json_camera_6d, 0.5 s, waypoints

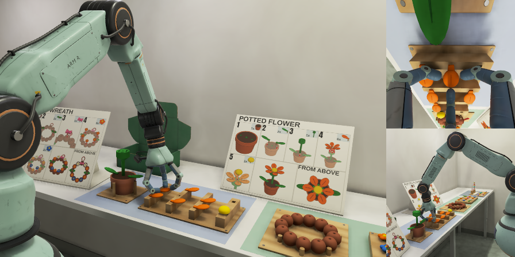R -92 206 1024, 18 98 8, 82 -20 54, 40, tips 0 -27 132, 24 14 133, -24 14 132. Base. Camera 457, 3 -98 -21
{"arm": {"position": [-0.092, 0.206, 1.024], "rotation": [-0.541, 0.026, 0.840, 0.822, -0.196, 0.535], "gripper": 0.040, "thumb": [0.000, -0.027, 0.132], "index": [0.024, 0.014, 0.133], "middle": [-0.024, 0.014, 0.132]}, "base": [0.000, 0.000, 0.000]}

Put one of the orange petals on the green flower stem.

{"arm": {"position": [-0.092, 0.207, 1.024], "rotation": [-0.541, 0.025, 0.841, 0.822, -0.197, 0.535], "gripper": 0.025, "thumb": [0.000, -0.021, 0.132], "index": [0.016, 0.009, 0.133], "middle": [-0.020, 0.011, 0.132]}, "base": [0.000, 0.000, 0.000]}
